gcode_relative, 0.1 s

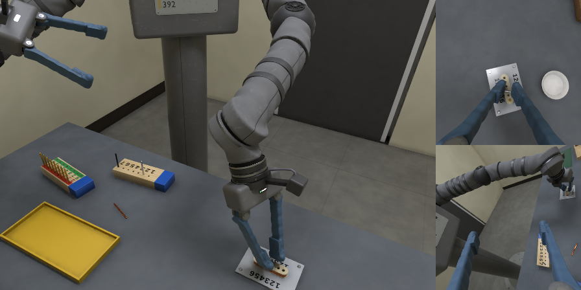R 395 -238 315, 3 90 -43, 89 -22 -40, 124. L 746 39 38, 38 18 -91, 42 -91 0, 13. Camera 1090 -145 548, -80 19 -57, 23 97 1

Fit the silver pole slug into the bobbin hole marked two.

T2 G91 G1 X0.0 Y0.1 Z0.3 A0.0 B0.0 C0.0 S22.9
